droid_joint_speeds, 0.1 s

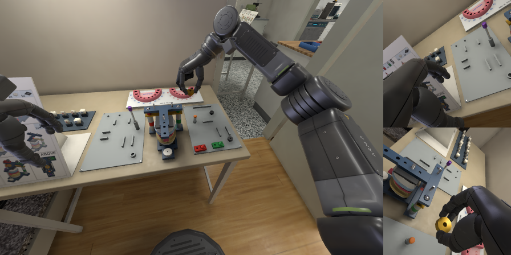R joints 107 27 -72 62 112 -86 -45, 604 -109 990, 1 0 -100, 11 99 0, 21, tips 15 27 124, 24 62 126, 6 64 125, -10 43 56, -22 42 51. L joints 147 67 -99 135 90 -92 76, 393 248 1012, 1 0 -100, -99 -17 -1, 74, tips 15 -2 124, 24 -91 126, 7 -92 125, -10 -40 66, -21 -39 59. Torso joints 167. Base. Camera 173 -17 1246, 67 -16 -72, -20 -98 4

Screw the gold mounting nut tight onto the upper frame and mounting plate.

[0.02, -0.06, 0.07, 0.65, -0.01, 0.10, 0.50, 0.94, 0.000, 0.000, 0.000, 0.000, 0.000, 0.000, 0.000, 0.000, 0.000, 0.000, 0.000, 0.000, 0.000, 0.000, 0.000, 0.00, 0.00, 0.00, 0.00, 0.00, 0.00, 0.00, 0.22, 0.000, 0.000, 0.000, 0.000, 0.000, 0.000, 0.000, 0.000, 0.000, 0.000, 0.000, 0.000, 0.000, 0.000, 0.000, 0.000, 0.000, 0.000, 0.00]
